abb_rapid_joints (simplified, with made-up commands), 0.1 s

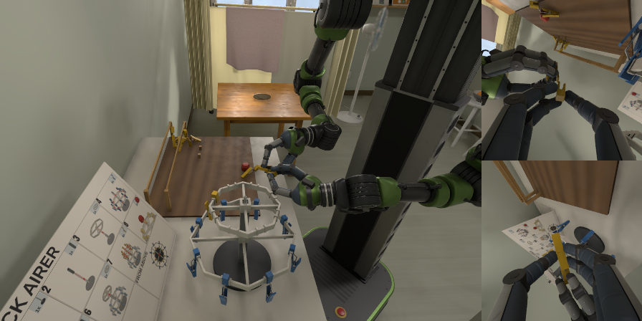R joints -52 -43 129 -99 -74 -54, 373 -178 169, 89 -2 -46, -38 55 -75, 7, tips 0 -14 145, 12 10 147, -12 10 147. L joints -30 -17 115 36 -28 -118, 401 -128 186, 8 -99 -8, 95 10 -28, 4, tips 0 11 145, 12 -14 146, -12 -6 145. Torso joints 640. Base. Camera 869 262 662, -53 -61 -58, -77 64 3
T_ROB_R: MoveAbsJ [-51.6,-43.1,128.8,-99.0,-74.0,-54.3], v10, fine, tool0;
T_ROB_R: g_MoveTo 7.0;
T_ROB_R: Set_thumb [0.0,-13.7,145.5];
T_ROB_R: Set_index [11.5,10.4,147.0];
T_ROB_R: Set_middle [-11.5,10.4,147.0];
T_ROB_L: MoveAbsJ [-29.5,-16.9,115.2,36.5,-27.8,-117.6], v10, fine, tool0;
T_ROB_L: g_MoveTo 3.8;
T_ROB_L: Set_thumb [0.0,11.0,144.8];
T_ROB_L: Set_index [11.5,-14.0,146.4];
T_ROB_L: Set_middle [-11.5,-6.0,145.4];
Set_torso [639.8];
Set_base [0.0,0.0,0.0];

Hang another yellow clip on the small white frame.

T_ROB_R: MoveAbsJ [-51.6,-43.1,128.8,-99.0,-74.0,-54.4], v10, fine, tool0;
T_ROB_R: g_MoveTo 11.7;
T_ROB_R: Set_thumb [0.0,-16.7,145.5];
T_ROB_R: Set_index [11.5,13.4,147.0];
T_ROB_R: Set_middle [-11.5,13.4,147.0];
T_ROB_L: MoveAbsJ [-29.5,-17.0,115.2,36.5,-27.7,-117.7], v10, fine, tool0;
T_ROB_L: g_MoveTo 0.0;
T_ROB_L: Set_thumb [0.0,6.2,143.1];
T_ROB_L: Set_index [11.5,-8.2,144.6];
T_ROB_L: Set_middle [-11.5,-4.3,144.7];
